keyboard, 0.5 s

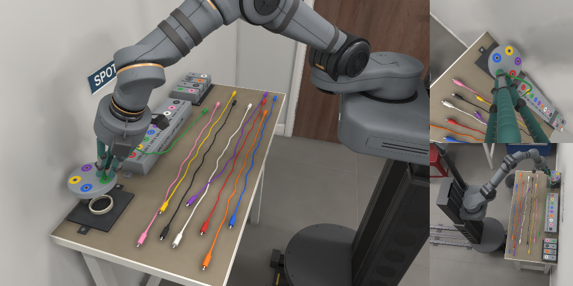R -255 485 540, -43 89 15, -85 -45 28, 15. Base. Camera 632, -1 61 80, 100 1 0

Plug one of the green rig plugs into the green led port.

> d3 f18 s1 x9
